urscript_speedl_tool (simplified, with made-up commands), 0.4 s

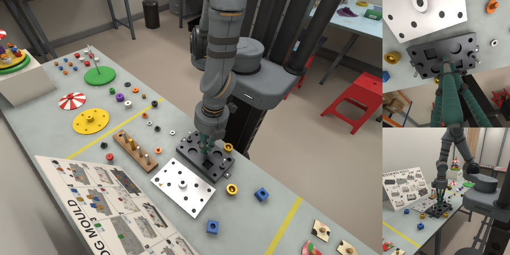R 71 588 384, -1 100 0, -98 -1 22, 16. Base. Camera 657, 3 78 63, 100 -3 0

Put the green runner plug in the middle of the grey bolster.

speedl(in_tool([0.003, -0.004, 0.008, 0.01, -0.02, 0.00]), a=5)
rq_move(237)
set_base([0.000, 0.000, 0.000])
